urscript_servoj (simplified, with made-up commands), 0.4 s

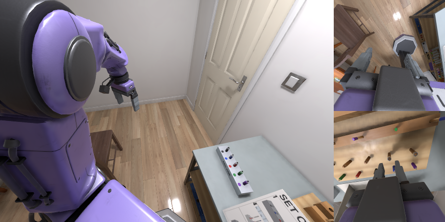R joints 97 110 65 89 -67 -85 52, 285 -663 114, 0 1 -100, -73 -68 0, 32. L joints 170 -14 -38 113 42 -81 -21, 381 411 423, 0 0 -100, 0 -100 0, 94. Torso joints 796. Base. Camera 121 42 758, 63 38 -68, 51 -86 0
right: servoj([1.7001, 1.9195, 1.1287, 1.5524, -1.1727, -1.4905, 0.9021])
right: rq_move(168)
left: servoj([2.9622, -0.2402, -0.6654, 1.9731, 0.7258, -1.4105, -0.3651])
left: rq_move(0)
set_torso([0.796])
set_base([0.000, 0.000, 0.0000])

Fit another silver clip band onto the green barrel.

right: servoj([1.6981, 1.8897, 1.0483, 1.5239, -1.2016, -1.3761, 0.8533])
